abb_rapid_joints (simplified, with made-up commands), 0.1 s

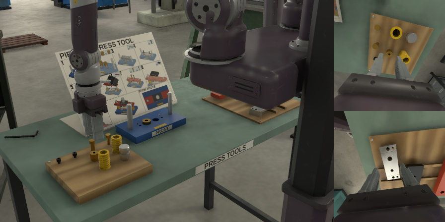R joints 39 41 54 95 -2 -10 52, 255 -344 39, 1 0 -100, 100 2 1, 58. L joints 21 53 19 102 3 7 64, 390 312 85, -1 -1 -100, -100 5 1, 36. Torso joints 885. Base. Camera -466 813 594, 67 -61 -42, -68 -73 -2
T_ROB_R: MoveAbsJ [39.0,40.9,53.7,95.4,-1.9,-10.2,52.0], v10, fine, tool0;
T_ROB_R: g_MoveTo 58.0;
T_ROB_L: MoveAbsJ [20.7,53.0,18.8,102.1,3.0,6.6,63.5], v10, fine, tool0;
T_ROB_L: g_MoveTo 35.6;
Set_torso [884.9];
Set_base [0.0,0.0,0.0];

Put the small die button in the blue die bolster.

T_ROB_R: MoveAbsJ [39.0,40.9,53.7,95.3,-1.7,-10.2,51.8], v10, fine, tool0;
T_ROB_L: MoveAbsJ [21.9,55.4,18.7,99.8,-0.2,6.2,65.8], v150, fine, tool0;
Set_base [0.1,0.0,0.0];
